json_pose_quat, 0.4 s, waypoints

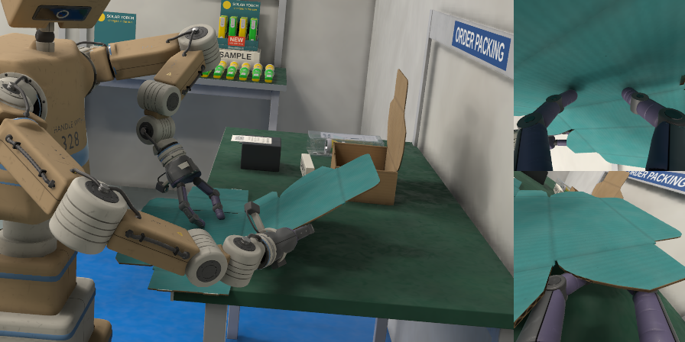R 577 -152 851, 48 88 -6, 75 -37 55, 0, tips 0 -4 146, 0 9 147. L 389 52 798, 59 -36 -72, 52 86 0, 55, tips 0 36 146, 0 -35 147. Base. Camera 489 -1576 1347, 0 97 -26, 100 2 8
{"right": {"position": [0.577, -0.152, 0.851], "rotation": [0.165, -0.491, -0.535, -0.667], "gripper": 0.000, "thumb": [0.000, -0.004, 0.146], "index": [0.000, 0.009, 0.147]}, "left": {"position": [0.389, 0.052, 0.798], "rotation": [0.358, 0.250, 0.894, -0.099], "gripper": 0.055, "thumb": [0.000, 0.036, 0.146], "index": [0.000, -0.035, 0.147]}, "base": [0.000, 0.000, 0.000]}

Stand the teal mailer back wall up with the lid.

{"right": {"position": [0.543, -0.131, 0.890], "rotation": [0.116, -0.287, -0.650, -0.694], "thumb": [0.000, -0.003, 0.145], "index": [0.000, 0.004, 0.145]}, "left": {"position": [0.388, 0.052, 0.792], "rotation": [0.377, 0.252, 0.885, -0.106], "gripper": 0.056}}
